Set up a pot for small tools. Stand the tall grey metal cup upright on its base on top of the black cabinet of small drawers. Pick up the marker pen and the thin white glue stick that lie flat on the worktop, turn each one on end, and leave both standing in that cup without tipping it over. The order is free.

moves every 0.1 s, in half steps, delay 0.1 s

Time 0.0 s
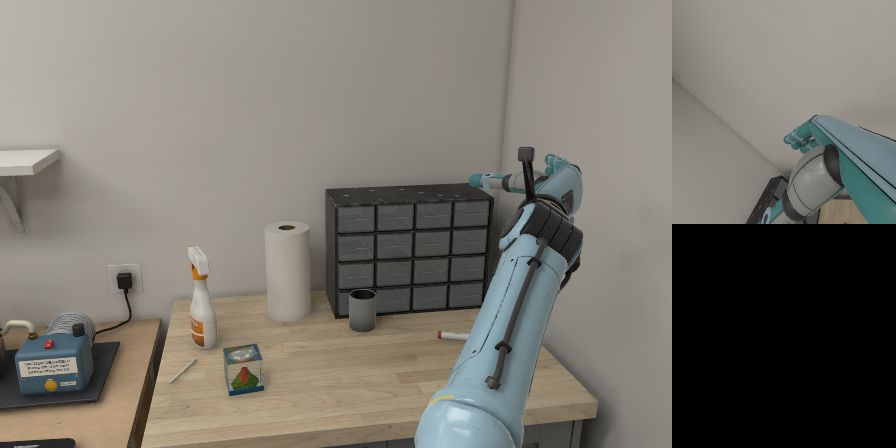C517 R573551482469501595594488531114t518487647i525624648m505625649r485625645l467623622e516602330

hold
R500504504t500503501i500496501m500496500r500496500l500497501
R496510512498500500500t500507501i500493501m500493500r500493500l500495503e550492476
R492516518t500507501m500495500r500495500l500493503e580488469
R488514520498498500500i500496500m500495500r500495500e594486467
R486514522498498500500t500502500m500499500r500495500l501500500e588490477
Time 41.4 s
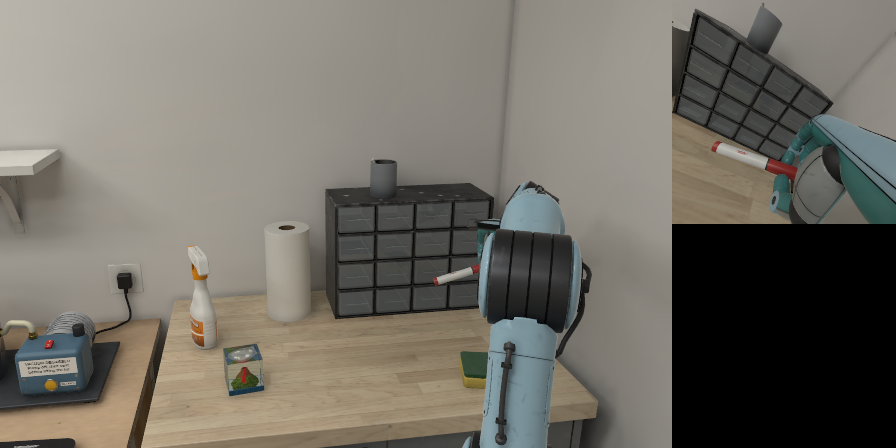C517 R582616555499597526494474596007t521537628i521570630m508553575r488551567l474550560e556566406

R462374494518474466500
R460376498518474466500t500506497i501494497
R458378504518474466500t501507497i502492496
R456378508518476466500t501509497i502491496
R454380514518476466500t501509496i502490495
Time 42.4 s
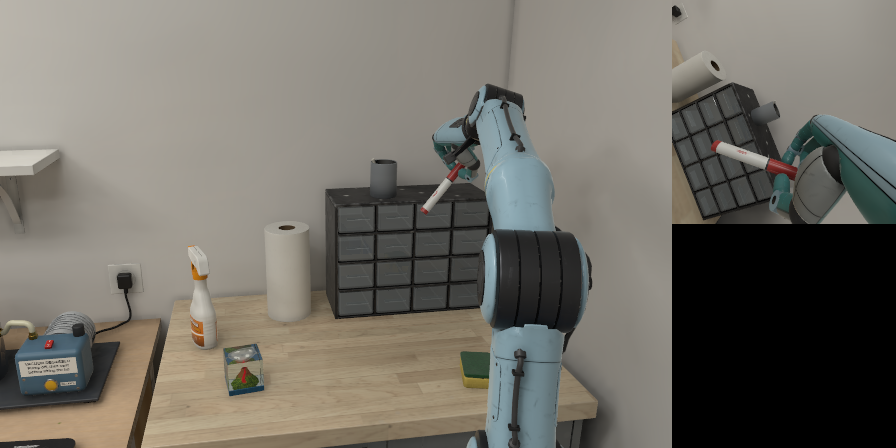C517 R563563561530577556443468575006t521537627i522569630m508553575r488551567l474550560e556565408

R440410562518474468500
R438418570518474468500
R435426580518474466500
R435438590518474466500
R435450596520474466500
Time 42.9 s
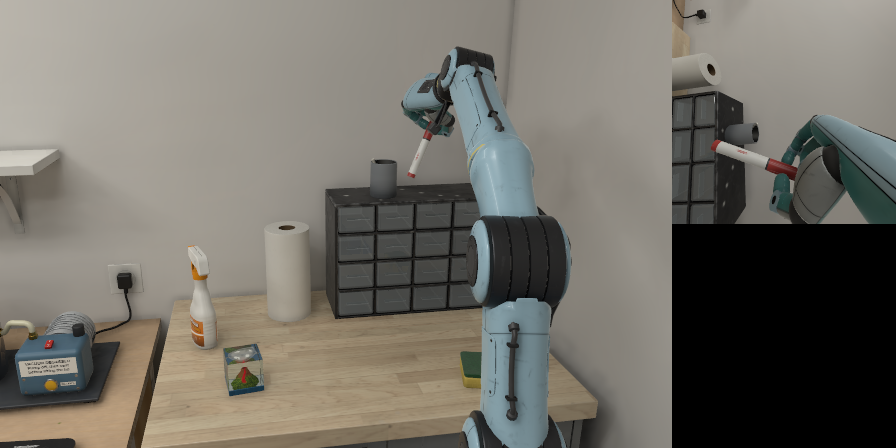C517 R550543576536560571422477559006t521537627i522569630m508553575r488551567l474550560e556566427

R437464604520474466500
R439476608520476468500
R441490614518478470500
R445502612514480476500
R451512606510484482500
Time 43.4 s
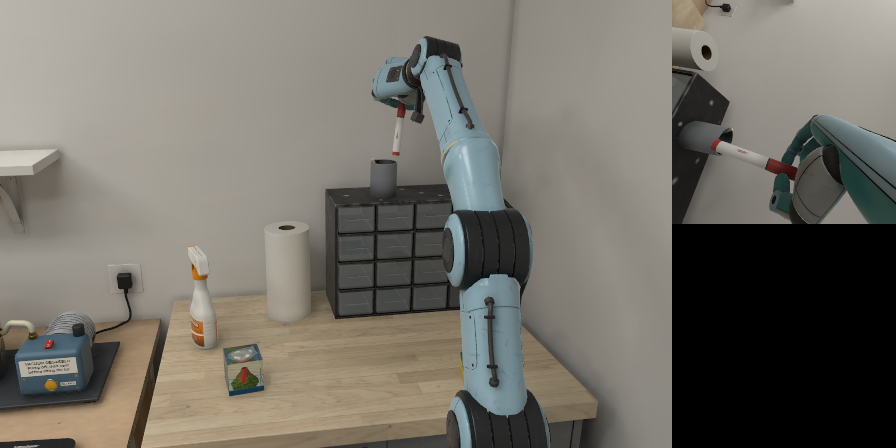C517 R536536599535542584409491542006t521537627i522569630m508553575r488551567l474550560e552573453

R461520594508490488500
R471526578
R482524554
R492514530502498500500
R498504510t501507497i502493496r500501499
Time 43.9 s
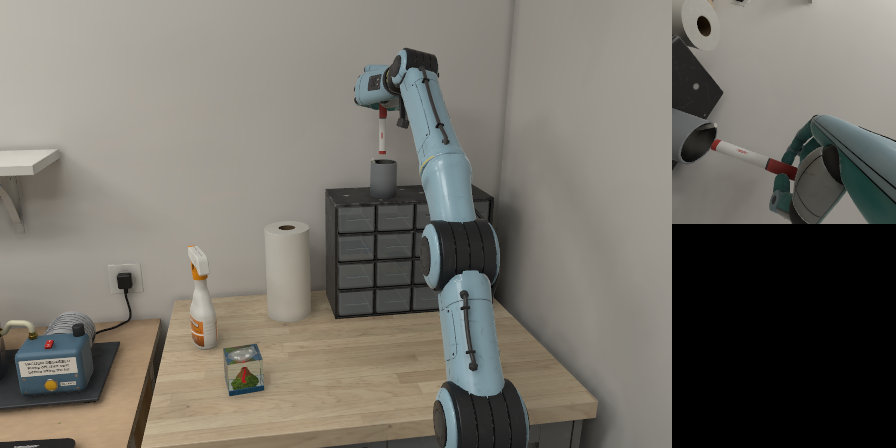C517 R529540617532536587407496536006t521537627i522569630m508553575r488551567l474550560e549582471

R500500502t501504499i501495498
hold
hold
R506526502i501495498
R510554502t500503499i501496498m500500501r500499501l501500501
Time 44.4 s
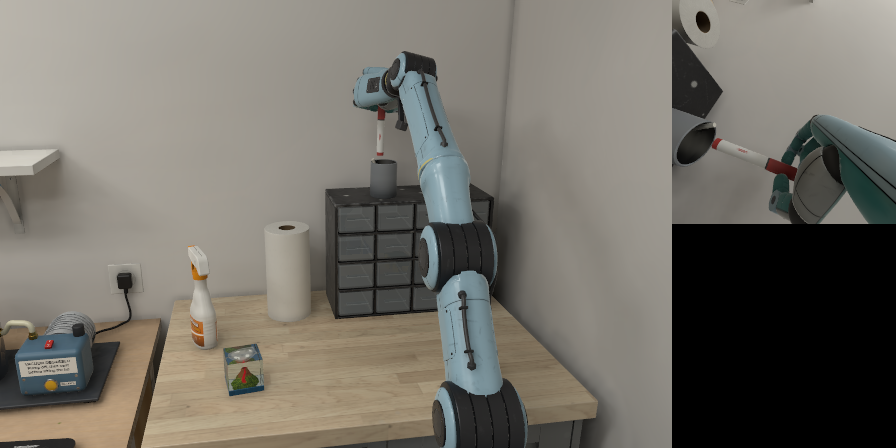C517 R529541617532535588407496535007t522537628i522570630m508553575r488552566l474550560e549582470

R510576500m500500502l501499502
R506582498i500497498m500500503r500499502
R502576498r500499502l500499502
R500570500i501496498
R500558500t500504498
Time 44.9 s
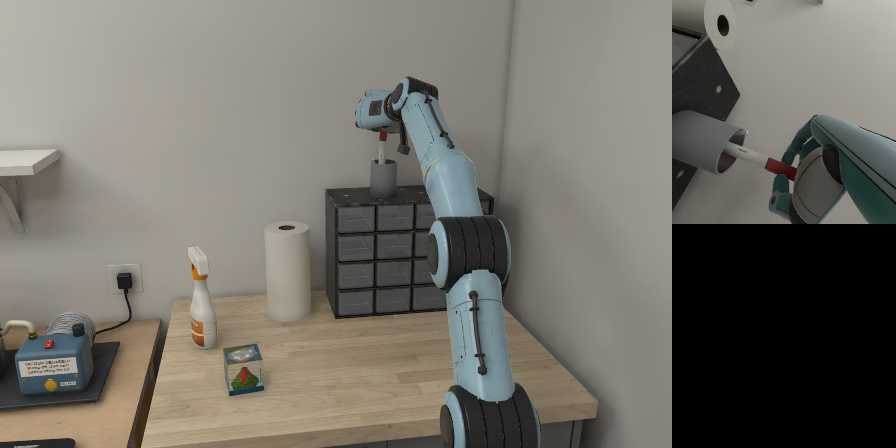C517 R530556618532535588407496535007t522536628i521570630m508553577r488550569l474549562e551576458

R500544500i501495498m500500499r500501499l501501499
R500526500t500502499i500497499l501501500
R500512500m500499501r500500501l501500501
Rm500499503r500499502l500499502
Rr500499502
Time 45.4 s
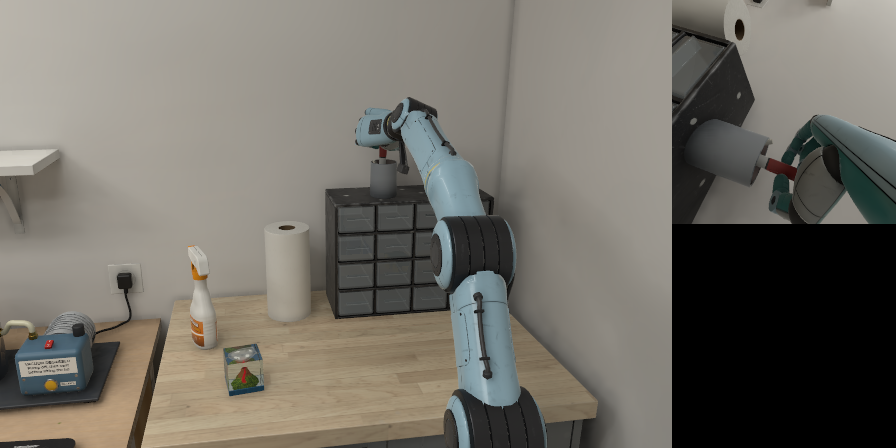C517 R530564618532535588407496535007t522537628i522570630m508553578r488550570l475549563e551576456

Rm500500502l500499502
Ri500498499l501500501
Rt500501500i500499500m500500499l501500500
R500502500t500499500i500501500m500500499r500500499l500501499
hold
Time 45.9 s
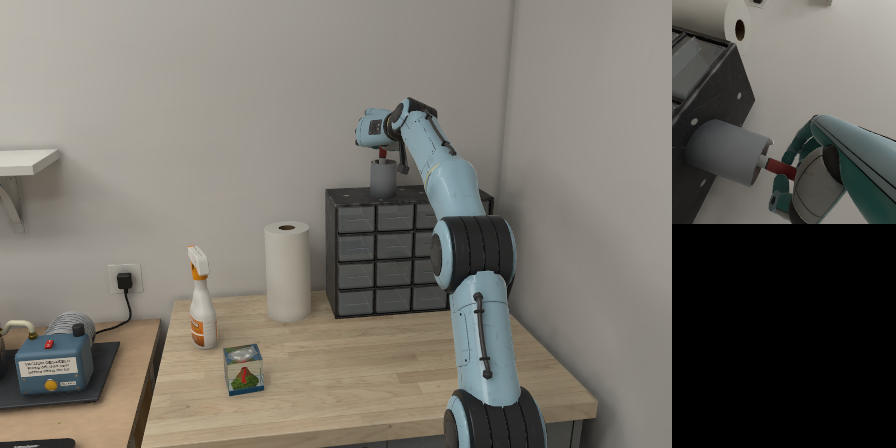C517 R530564618532535588407496535008t521536628i521571631m508552579r488550571l474548564e551576456

Rt500499500
Rt500499500i500501500
R500498498t500496500i500503500
R500496498t499493500i499508499m500500503r500500502l500499502
R498492494t499491502i499511499m500499506r500500504l501498503
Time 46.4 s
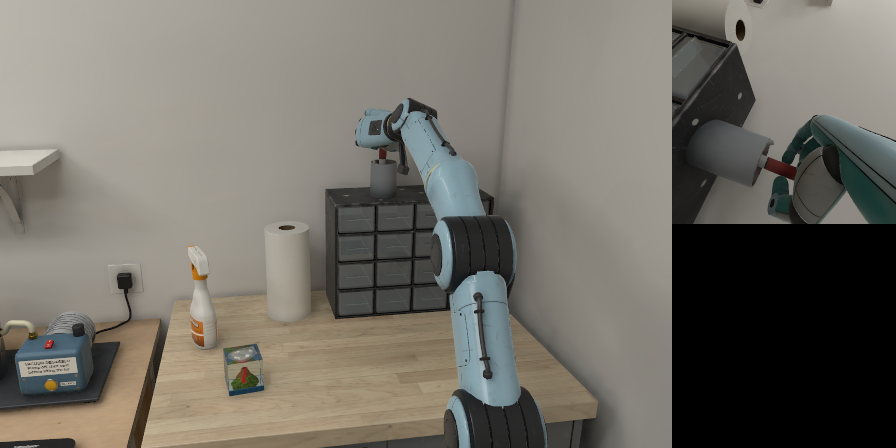C517 R530564618532535588407496535015t521531628i521575630m508552580r488550571l474548564e551576455

R494482486t498491501i498511499m500500507r500500504l501499504
R490472476t499495500i499508500l501499505
R484458458t499499499i499504500m499500503r500500502l501499503
R480452440r500500502l500500502
R483454418t500501499m500500501r500500502l500500501
